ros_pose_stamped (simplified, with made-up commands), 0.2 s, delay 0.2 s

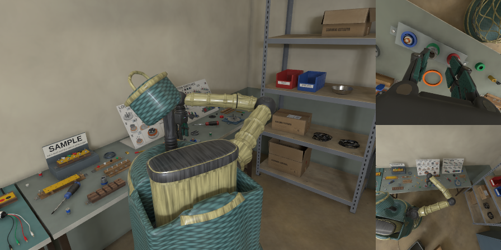R 597 -271 98, 0 1 -100, -49 87 1, 48. Base. Camera -663 253 735, 84 -38 -39, -43 -90 -6
pose: {position: {x: 0.5971, y: -0.2710, z: 0.0983}, orientation: {x: -0.255, y: 0.967, z: 0.003, w: 0.001}}
gripper: {position: 0.0478}
base: {forward: 0.0000, left: 0.0000, turn_left: 0.000}

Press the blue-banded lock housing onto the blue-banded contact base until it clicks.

pose: {position: {x: 0.5747, y: -0.1750, z: 0.1116}, orientation: {x: -0.215, y: 0.977, z: 0.001, w: -0.001}}
base: {forward: -0.0001, left: 0.0000, turn_left: 0.000}
